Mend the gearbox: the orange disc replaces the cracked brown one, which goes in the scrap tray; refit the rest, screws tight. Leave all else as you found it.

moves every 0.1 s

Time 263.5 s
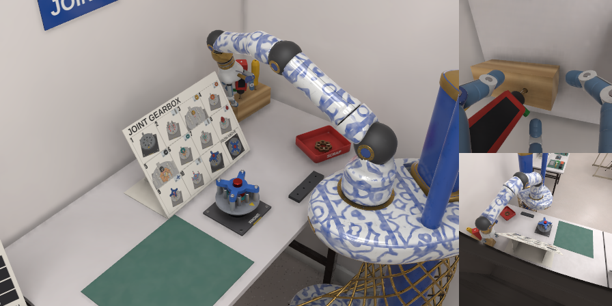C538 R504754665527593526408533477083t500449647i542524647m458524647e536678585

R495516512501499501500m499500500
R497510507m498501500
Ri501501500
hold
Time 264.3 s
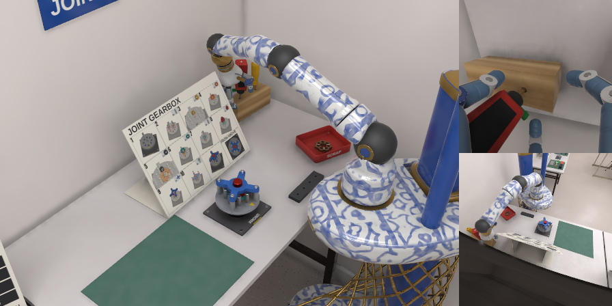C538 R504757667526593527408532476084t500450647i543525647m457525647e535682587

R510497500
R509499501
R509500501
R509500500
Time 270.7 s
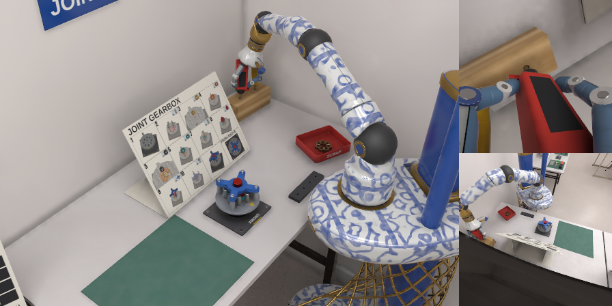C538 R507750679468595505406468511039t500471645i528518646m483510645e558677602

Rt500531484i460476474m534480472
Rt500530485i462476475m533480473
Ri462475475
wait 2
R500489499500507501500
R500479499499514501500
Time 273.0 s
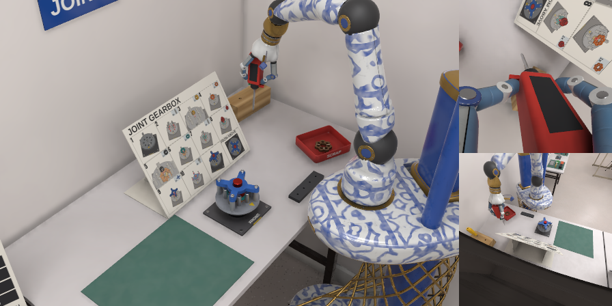C538 R518717629475595521426468558039t500471645i529518646m483510645e575633551

R486500445499502499500
R481500445499502499500
R479499445499503499500
R480499446499503499500
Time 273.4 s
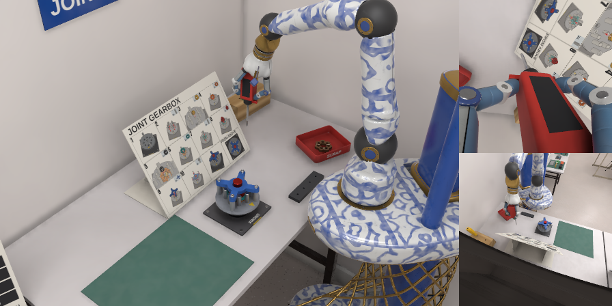C538 R511717606477595522428468561039t500471645i529517646m484510645e582630542

R480500447499502499500
R479500446499502499500
R479500446499503499500
R480500446499503499500
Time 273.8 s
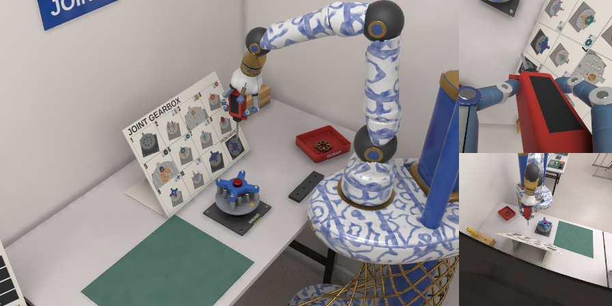C538 R502718584479595522430469564039t500471645i529517646m484510645e584630538

R480500447499503499500
R479500447499503500500
R480500447499502500500
R481501451499502500500
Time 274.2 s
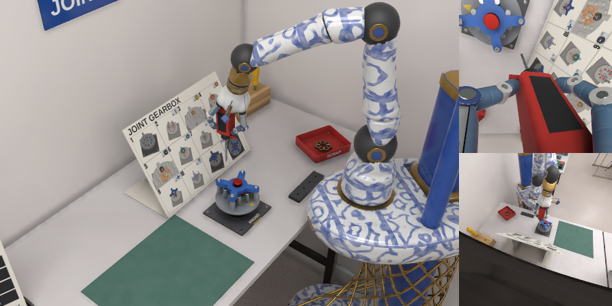C538 R494718562480595523432470567039t500471645i529517646m484510645e581630536

R486505463
R490507475499501500500
R496505487t500531484i463473474m531479475
hold
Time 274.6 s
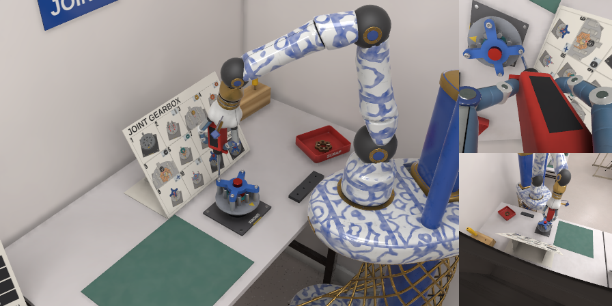C538 R489720551481596523433471569039t500471645i529517646m484510645e576631535

R501499500500500500500
hold
hold
R500501502499500501500
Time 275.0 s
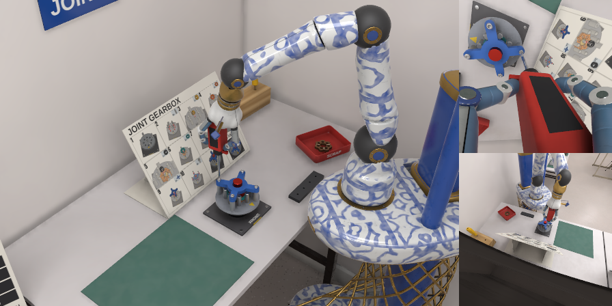C538 R489721550481596523433471569039t500471645i529517646m484510645e576631535

R501503504
R501502503499500501500
hold
R500499500
hold
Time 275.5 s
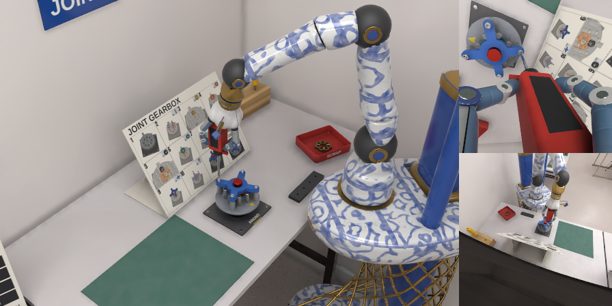C538 R489722551480596522434471569039t500471645i529517646m484510645e576631535

hold
R501499500
R502501500
R501504500i464472474m530479476
R500507500
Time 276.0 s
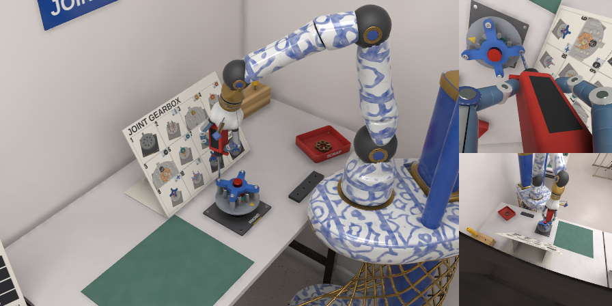C538 R490723551480596522434471569039t500471645i529517646m484510645e576631535

R500508499
R501509500
R501510500
Rt500530485i461477475m533480472
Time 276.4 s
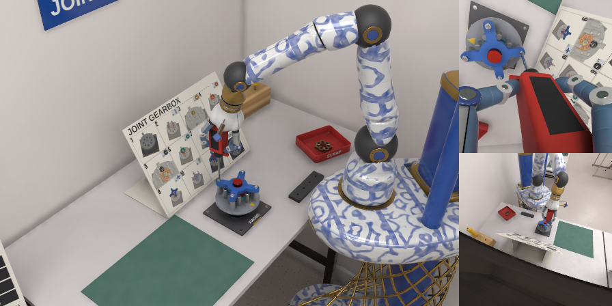C538 R490724551479595521434470569039t500471645i529517646m484511645e576631535

R500510500
R500510501
hold
R499510501
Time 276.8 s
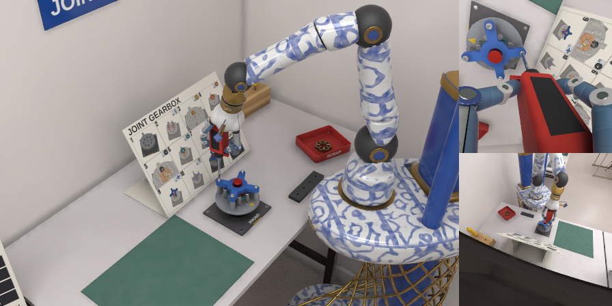C538 R490724551479596521434470569038t500472644i528519646m484512645e576631535

hold
hold
R499510501
hold
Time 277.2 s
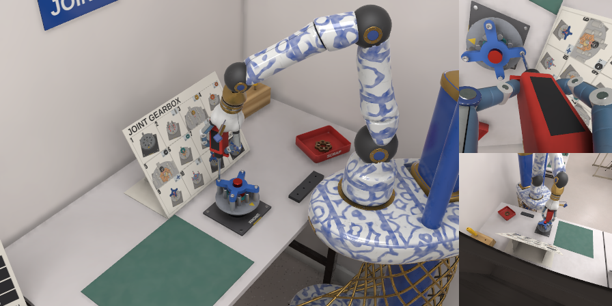C538 R490724551480596521434470569038t500472644i527519646m484512644e576631535

R499510500
hold
R499510501
R499510501
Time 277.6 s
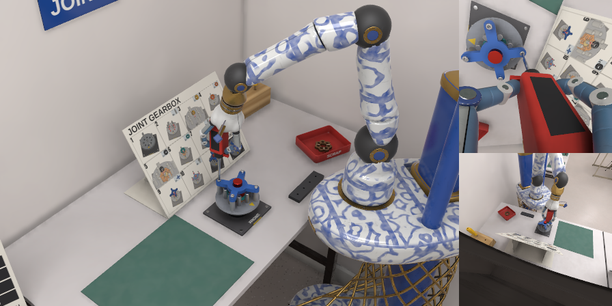C538 R490725551480596521434470569038t500472644i527519646m484512644e576631535

hold
hold
hold
hold
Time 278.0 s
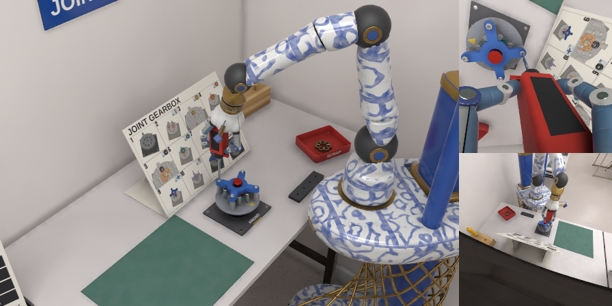C538 R490725551480596521434470569038t500472644i527519646m484512644e576631535

hold
hold
hold
R499508500
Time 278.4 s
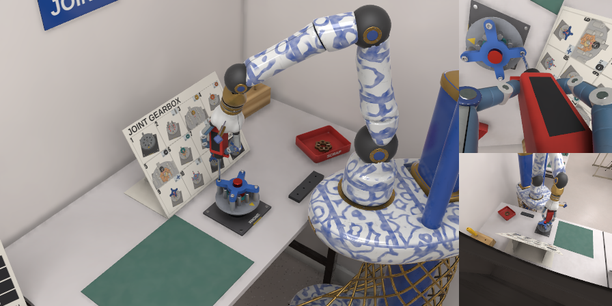C538 R490725551480595522433470568037t500473644i528518646m486513644e576631535

hold
hold
R499508501499496499500
R499508501499490499500
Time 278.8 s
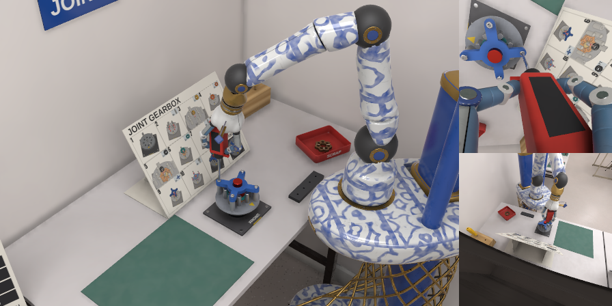C538 R490725551479595521431470566037t500473644i528518646m486513644e576631535

R499508502500488499500
R499507502500487500500
R499501501500491500500
R500493500
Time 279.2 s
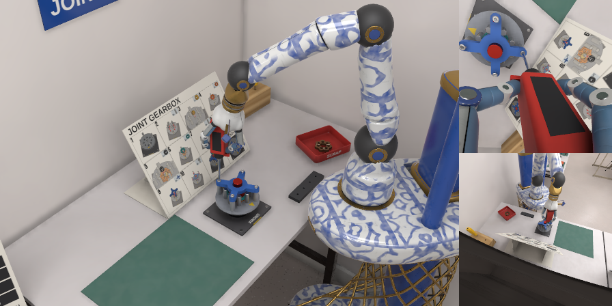C538 R490725551476596517421471553037t500473644i527519646m485512644e578630535

R504486499500502500500
R512481496500506500500
R528486492500508500500
R542494487500509499500
